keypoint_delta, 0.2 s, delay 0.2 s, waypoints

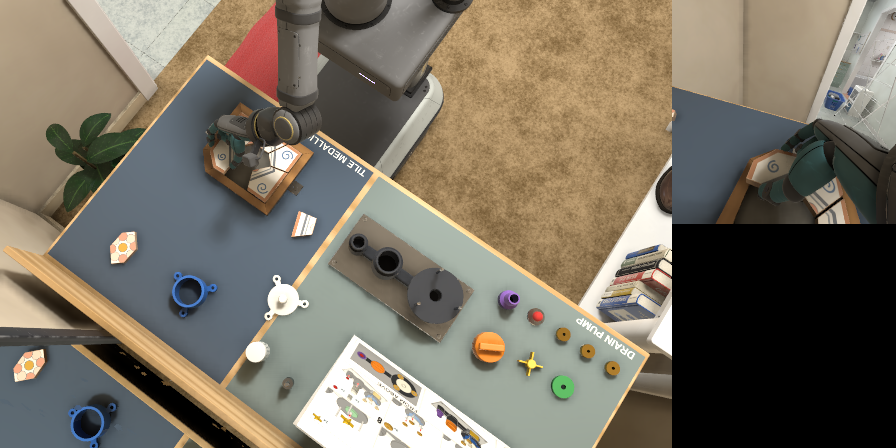R -218 1030 347, -38 85 -37, -70 0 71, 32, tips 12 8 105, 13 69 105, 6 37 53. Base. Camera 1075, 0 98 20, 100 0 0

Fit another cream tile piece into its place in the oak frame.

R501506505485501513508501492t500512499i501488499m500500500 B500499500
